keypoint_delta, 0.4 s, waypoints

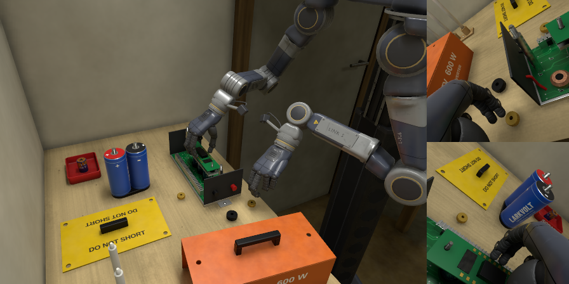R -24 516 801, -1 100 0, -89 -1 -46, 39, tips 15 19 124, 23 72 125, 6 73 126, -10 41 63, -21 39 57. L 157 554 667, 0 100 0, 75 0 66, 37, tips 15 -20 124, 23 -73 125, 6 -73 125, -10 -40 66, -22 -39 60. Base. Camera 611, 1 51 86, 100 -3 0

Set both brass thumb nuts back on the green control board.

R490479483493500505510500494t500501500i500500500m500500500r500500503l500500502 L486508493504500503497500497t500500500i500500500r500500500l500500500 B500500500
